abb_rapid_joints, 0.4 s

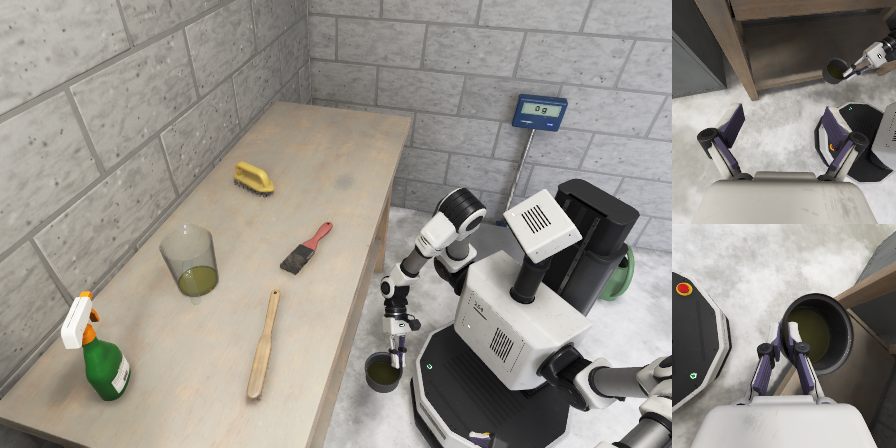R joints 164 -14 143 100 -50 7, 411 -76 588, 31 63 -72, 95 -11 31, 8. L joints 169 24 85 25 -68 106, 551 276 858, 33 -68 -65, -87 -49 7, 96. Torso joints 164. Camera 900 425 1693, -37 -66 -65, -87 49 0
T_ROB_R: MoveAbsJ [164.3,-14.0,143.1,100.0,-50.0,6.6], vmax, fine, tool0;
T_ROB_R: g_MoveTo 8.1;
T_ROB_L: MoveAbsJ [169.3,23.9,85.0,25.0,-67.8,106.4], vmax, fine, tool0;
T_ROB_L: g_MoveTo 96.0;
Set_torso [163.9];

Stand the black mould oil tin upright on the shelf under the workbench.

T_ROB_R: MoveAbsJ [164.7,-14.0,143.1,99.6,-50.0,7.1], vmax, fine, tool0;
T_ROB_R: g_MoveTo 0.0;
T_ROB_L: MoveAbsJ [169.3,23.8,84.8,25.1,-68.0,106.6], vmax, fine, tool0;
Set_torso [135.6];
